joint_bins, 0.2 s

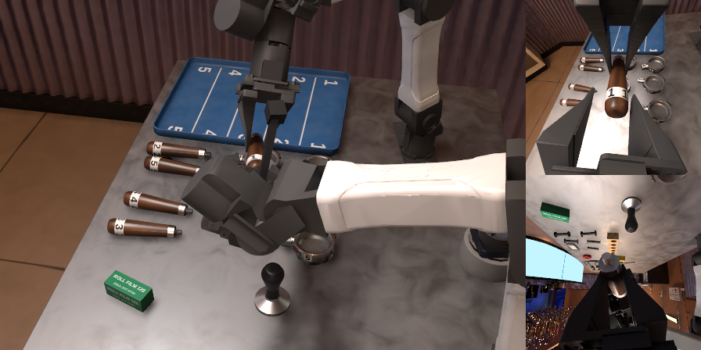R joints 28 10 78 59 57 -54, 397 -50 222, 15 70 -70, -98 3 -18, 24. L joints 18 9 98 36 38 109, 401 20 245, 11 -87 -49, -93 9 -36, 52. Camera 404 690 819, -2 -75 -66, -100 2 0

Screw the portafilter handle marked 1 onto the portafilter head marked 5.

128 128 128 128 128 128 47 132 128 130 117 131 125 177
